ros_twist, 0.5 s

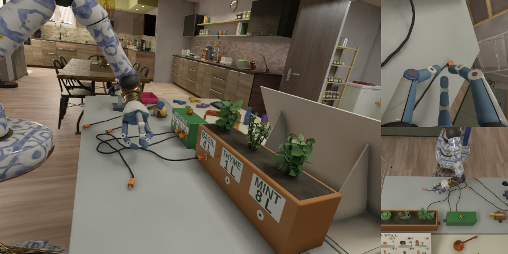R 507 -47 82, 16 -76 -63, -78 -49 40, 19, tips 0 -17 146, 15 9 147, -15 8 146. Base. Camera 487 -693 376, 24 91 -33, 97 -22 11

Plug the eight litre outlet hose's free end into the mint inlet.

twist: {linear: {x: -0.033, y: -0.041, z: -0.038}, angular: {x: -0.01, y: -0.02, z: -0.34}}
gripper: {position: 0.019}
thumb: {thumb_x: 0.000, thumb_y: 0.000, thumb_z: 0.000}
index: {index_x: 0.000, index_y: 0.000, index_z: 0.000}
middle: {middle_x: 0.000, middle_y: 0.000, middle_z: 0.000}
cmd_vel: {linear: {x: 0.000, y: 0.000}, angular: {z: 0.000}}
